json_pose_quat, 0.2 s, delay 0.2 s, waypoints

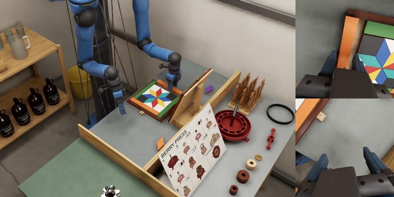R 345 -263 113, 30 -3 -96, 75 -61 25, 94. L 420 124 48, 0 0 -100, 0 -100 0, 43. Base. Camera 1226 -1112 1349, -46 56 -69, 77 64 0
{"right": {"position": [0.345, -0.263, 0.113], "rotation": [0.077, 0.889, 0.432, 0.129], "gripper": 0.094}, "left": {"position": [0.420, 0.124, 0.048], "rotation": [0.001, 1.000, 0.001, -0.002], "gripper": 0.043}, "base": [0.000, 0.000, 0.000]}

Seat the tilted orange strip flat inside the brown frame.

{"right": {"position": [0.344, -0.263, 0.113], "rotation": [0.077, 0.887, 0.437, 0.126]}, "left": {"position": [0.419, 0.124, 0.044], "rotation": [-0.002, 1.000, 0.001, 0.004]}, "base": [-0.001, 0.000, 0.000]}
